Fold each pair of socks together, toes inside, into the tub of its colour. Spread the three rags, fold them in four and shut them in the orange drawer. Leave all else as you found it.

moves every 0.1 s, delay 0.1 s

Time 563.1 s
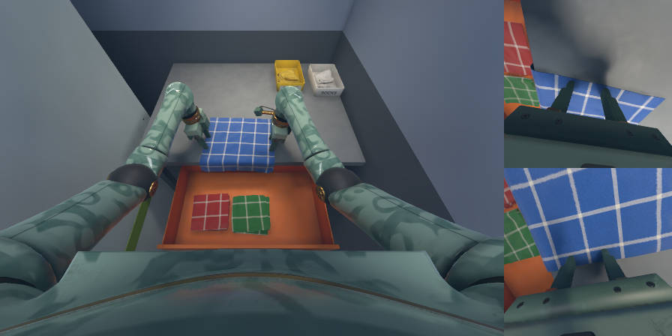C560 R522640360483599501504499600049e553592290 L457641362518598499504500600050e436591291 E500560

hold
R501505499499500500493 L500504499499500500490
L500504499499500500490
L500504499500500500503
hold
R500506498499500500492 L499504499499500500490
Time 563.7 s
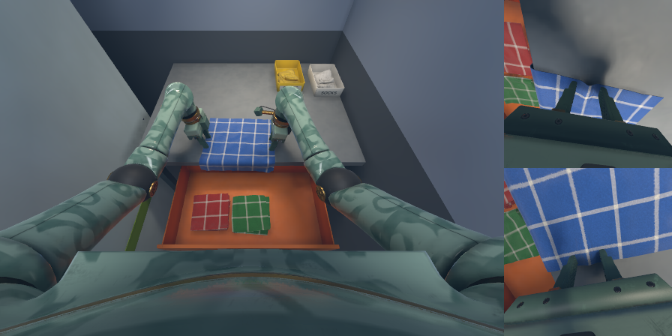C560 R522640360483599501504499600042e553592290 L457641362518598500504499600043e436591290 E500560

L499504499499500500490
hold
hold
R500506499499500501493 L500504500499499500494
hold
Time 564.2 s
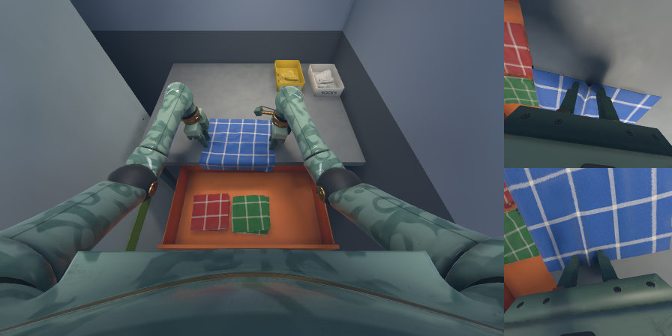C560 R522640360483599501504499600034e553592290 L457641362518598500504499600033e436591290 E500560

R500506498499500500492 L500504499500500500492
hold
R500506498499500500493 L500504499499500500493
hold
R501506499499500500494 L500504500499500500494
